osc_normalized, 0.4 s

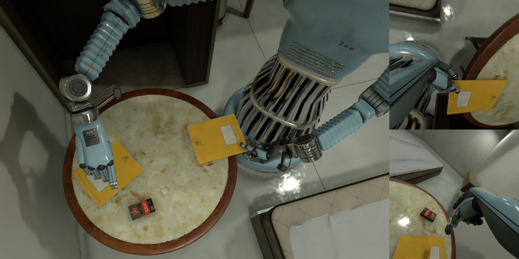R 651 -351 703, 3 -1 -100, 67 74 1, 37, tips 16 47 128, 16 131 128, 7 69 82, -9 63 71, -20 61 62. L 318 -59 506, 2 -100 -8, 0 -8 100, 6, tips 16 -77 127, 25 -101 127, 6 -98 128, -11 -96 123, -28 -97 106. Camera 757 -65 1501, -38 -17 -91, -49 87 4

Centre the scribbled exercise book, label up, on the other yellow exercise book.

[0.000, 0.000, 0.000, 0.000, 0.000, 0.000, 0.33, 0.000, 0.000, 0.000, 0.000, 0.000, 0.000, 0.000, 0.000, 0.000, 0.000, 0.000, 0.000, 0.000, 0.000, 0.000, 0.003, 0.002, 0.043, -0.015, 0.000, 0.007, 1.00, 0.006, -0.053, -0.029, -0.006, 0.066, -0.013, 0.000, 0.056, -0.006, 0.000, 0.008, -0.005, -0.001, 0.030, 0.001]
